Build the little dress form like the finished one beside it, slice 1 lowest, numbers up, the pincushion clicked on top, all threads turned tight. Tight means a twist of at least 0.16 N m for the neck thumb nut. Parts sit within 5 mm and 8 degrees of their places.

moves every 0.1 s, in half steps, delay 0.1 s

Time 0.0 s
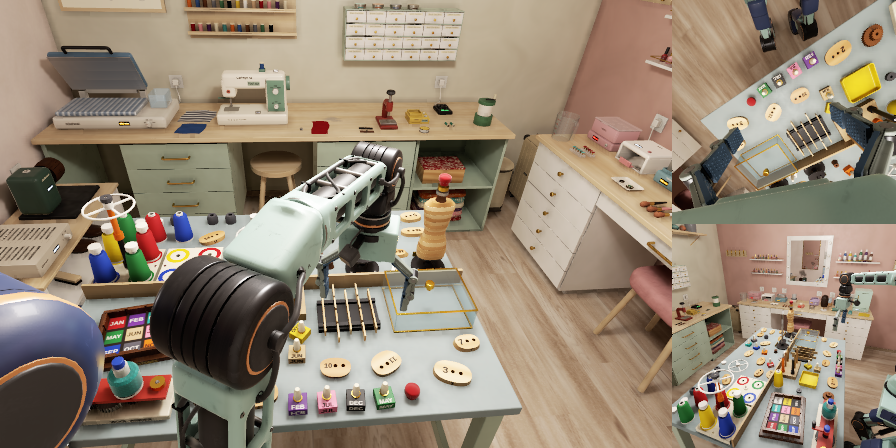C535 R518640390500600500402500521138e479567311

hold
R500496500
R500486500e500486500
R500472500e500470500
R500460500e500460500
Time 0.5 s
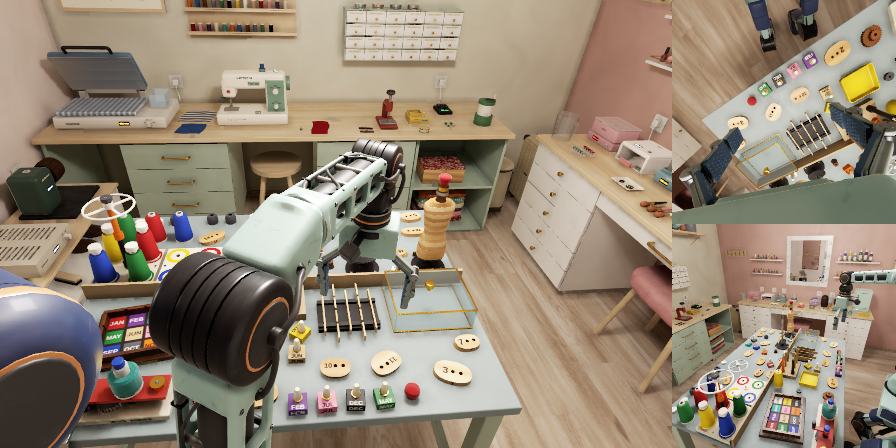C535 R518637390500600500402500521138e479566311

R500452500e500458500
R500450500e500458500
R500454500e500458500
R500460500e500460500
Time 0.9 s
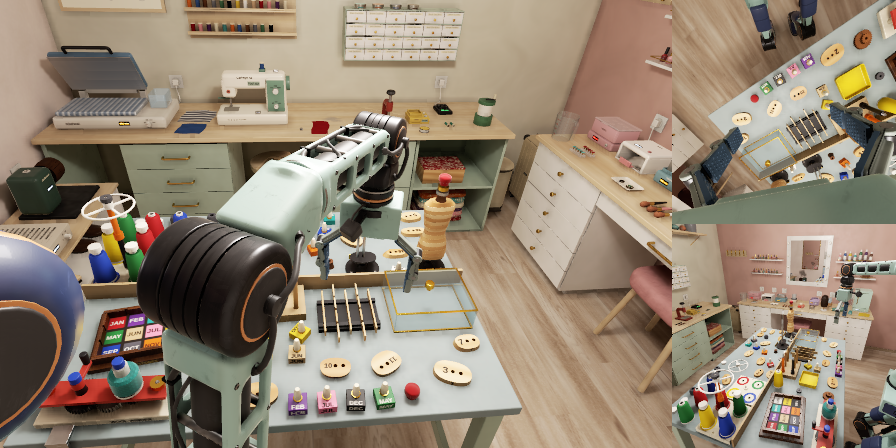C535 R518627390500600500402500521138e479557311

R500462500e500462500
R500462500e500460500
R500460500e500458500
R500458500e500458500
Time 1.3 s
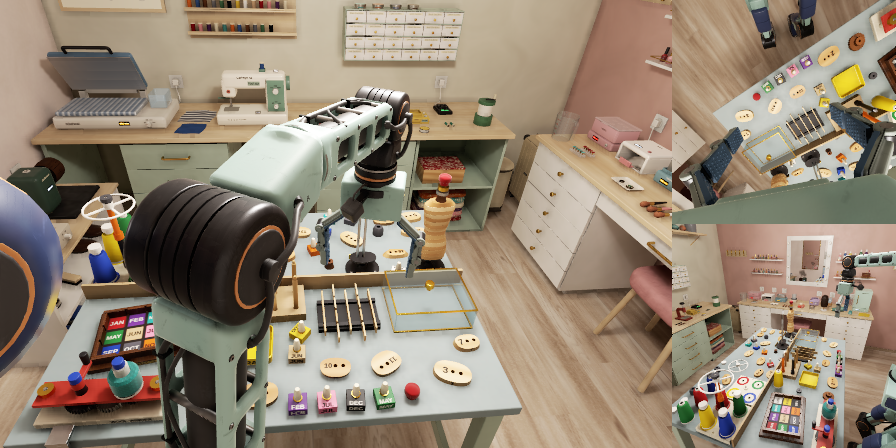C535 R518618390500600500402500521138e479548311

R500460500e500458500
R500460500e500458500
R500462500e500458500
R500470500e500458500
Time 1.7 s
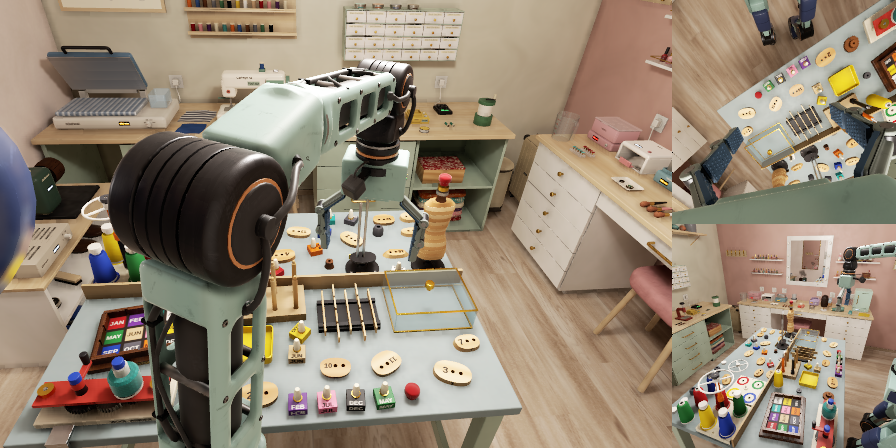C535 R518609390500600500402500521138e479539311

R500484500e500472500
hold
hold
hold
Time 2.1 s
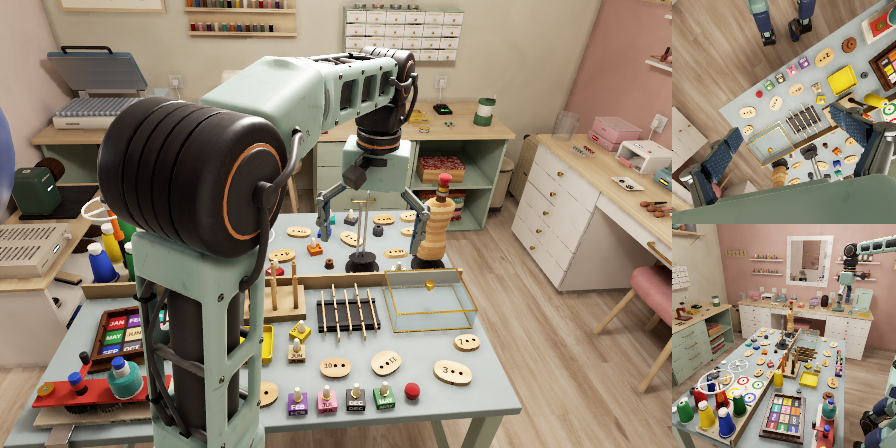C535 R518606390500600500402500521138e479533311

hold
hold
R504502524503496499460
R511504551508490498460
R516508576513484498460
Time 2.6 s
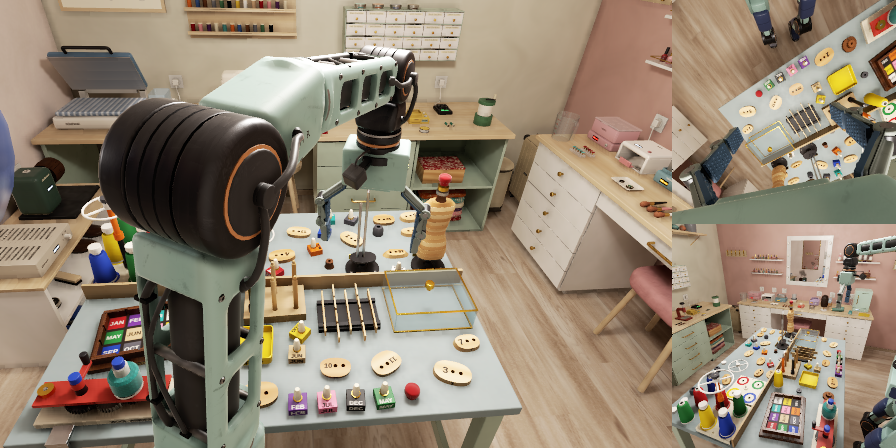C535 R519606391501600501402500520137e479533312

R520510590517480499460
R523510596518480497460
R524510597520480498463
R521510598520480498500
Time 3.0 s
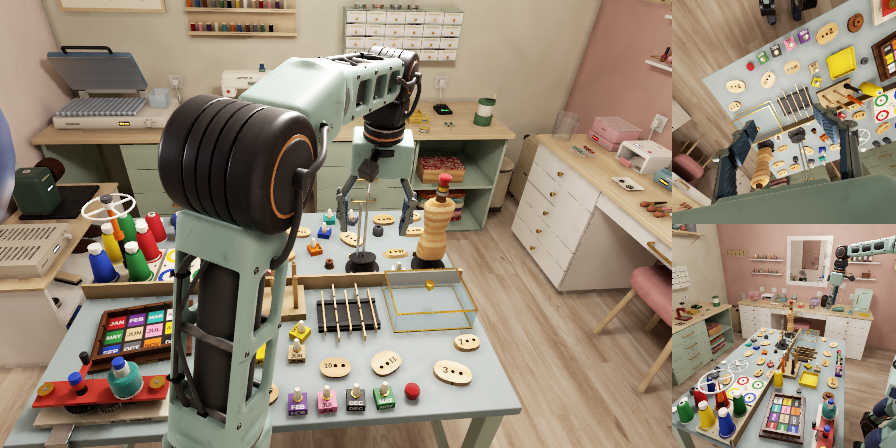C535 R523608410501599512400500506089e485536322

R523510599519480500500
R522510601521480501500
R523512599521480501500
R523510596520480503500
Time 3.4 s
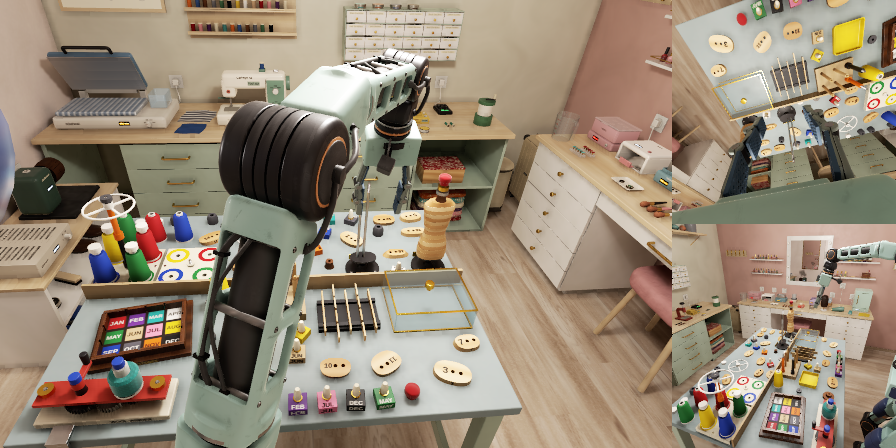C535 R527611432498597525400500491067e492541334

R523510599520480503500
R523510599520480503500
R521508598521480504500
R523510596520480505500
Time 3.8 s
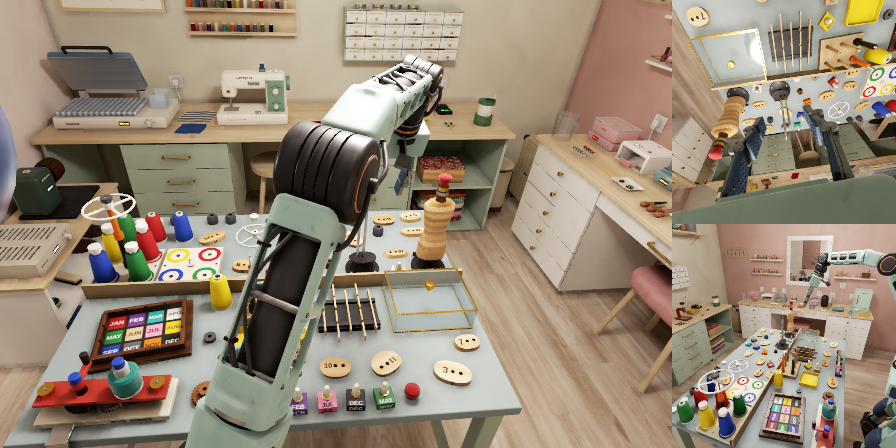C535 R532613453491593536403500476067e501551348

R523510592517482506500
R517508574514486504500
R512504552511490502500
R505498526508494503500
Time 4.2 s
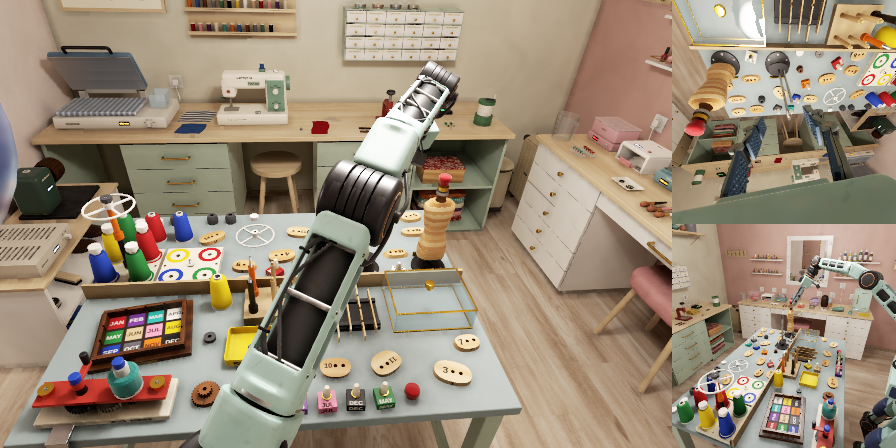C535 R536615472482588545407500463067e511571363

hold
hold
hold
hold
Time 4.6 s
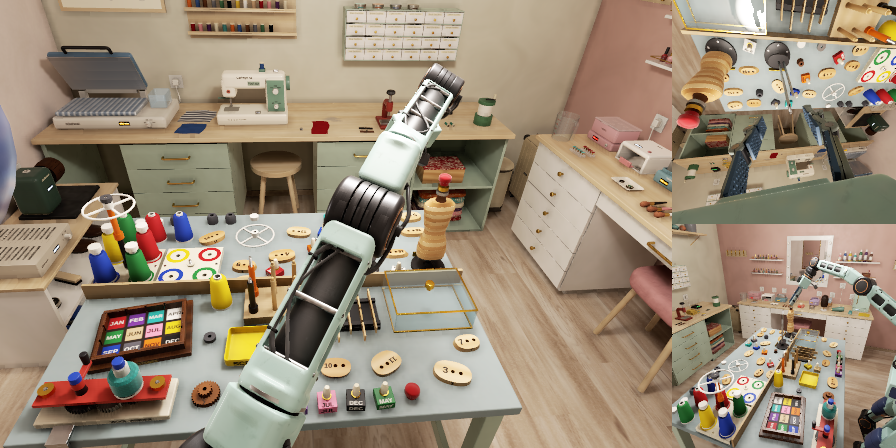C535 R537615475479586547408500460067e512577367

B503497504
B508491510
R502502501 B513484516
B518479522
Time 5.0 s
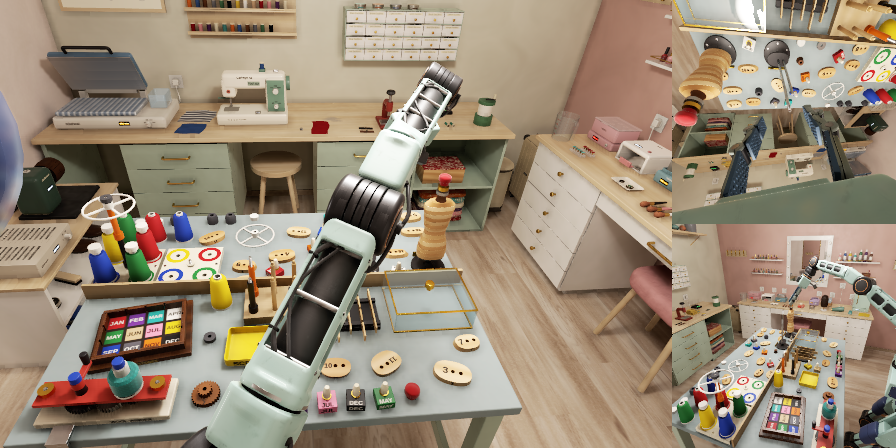C535 R536615477479586547409500459067e513577368

B523475527
B526471531
B528468534
B530466537
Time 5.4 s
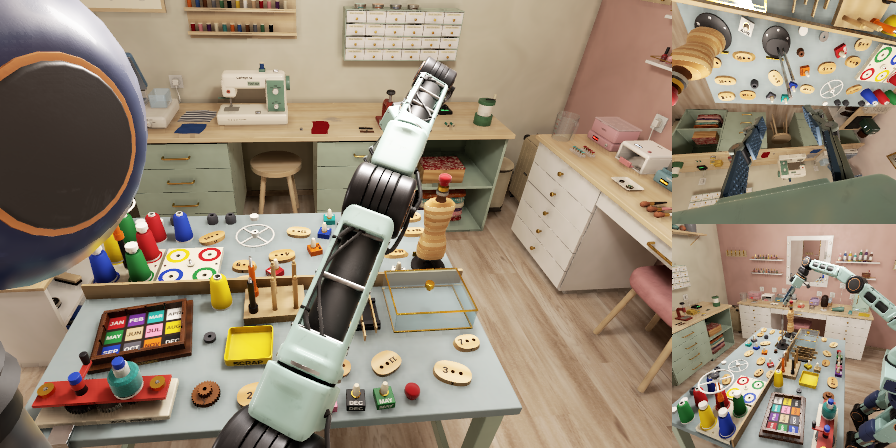C535 R534615489476586545412500452067e519577378

B530467536
B530468536
B527471532
B524473530
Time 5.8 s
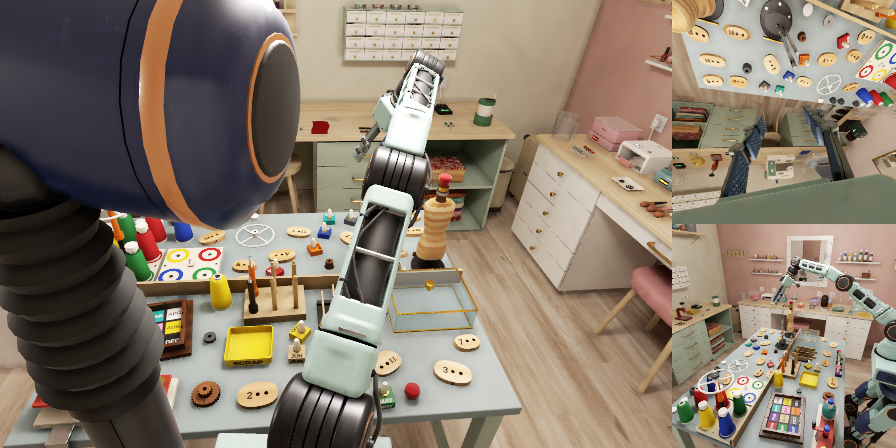C535 R529615505471586542418500442067e526577393

R500500500 B520478524
B515483519
B510489512
B504495505
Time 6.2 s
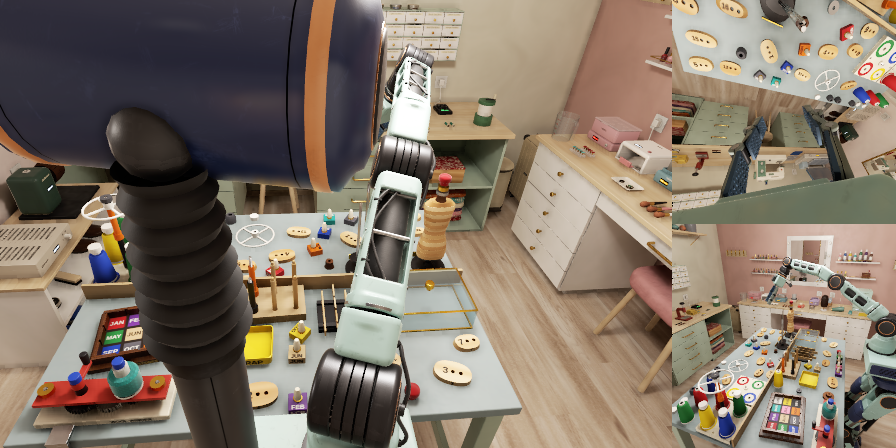C535 R523615516467586539423500436067e530577405

hold
hold
hold
hold
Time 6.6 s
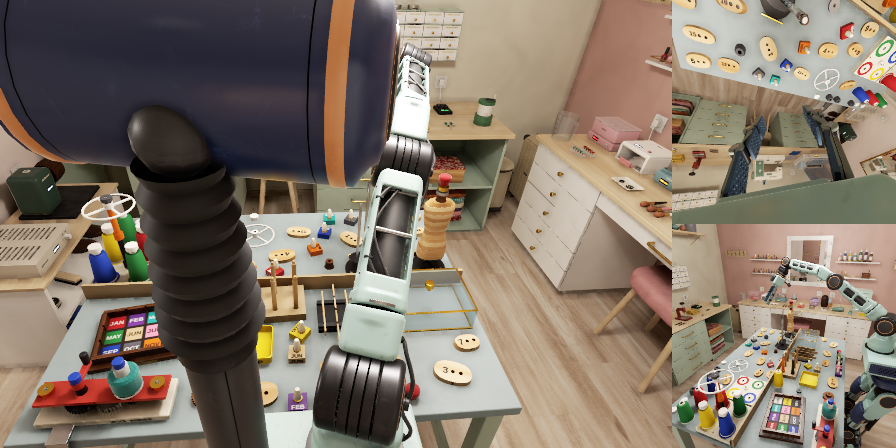C535 R523615517467586539424500436067e530577406

R501528503
R499558506
R497586508502498501500
R496602510
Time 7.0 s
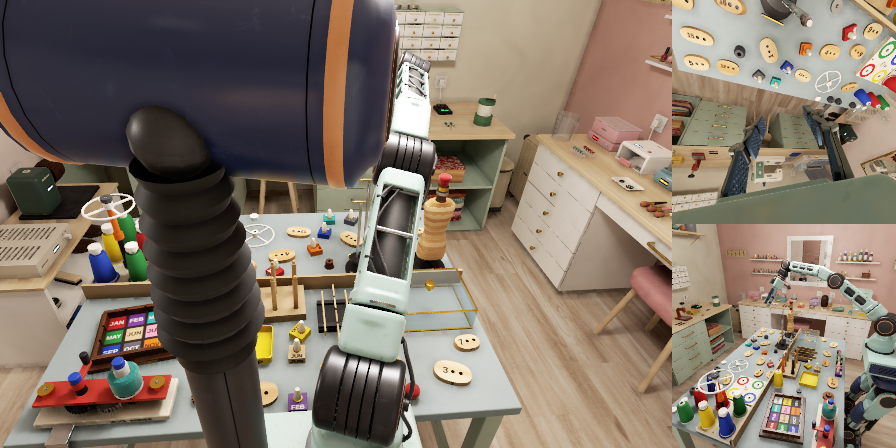C535 R523622518467586539424500435067e531575405

R498608511502498501500
R498610511502498501500
R498608511502498501500
R499606509502498501500
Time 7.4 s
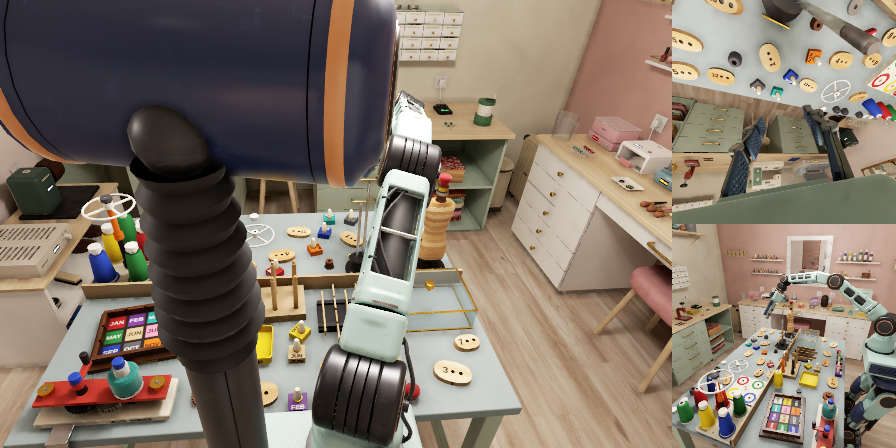C535 R522645520465585539425500434067e534578405

R499610509502498501500
R498610511502498501500
R498610511502498501500
R498602511
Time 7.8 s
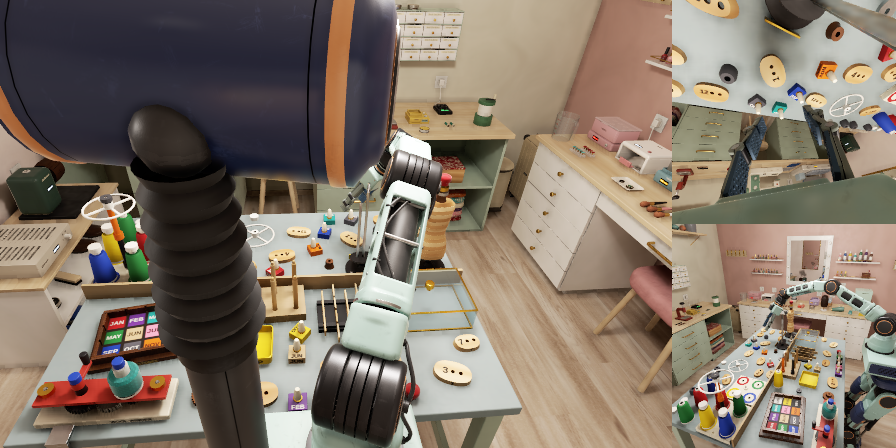C535 R522669522464585539426500432067e536588410

R500586507502500501500
R499556506
R501528503
hold
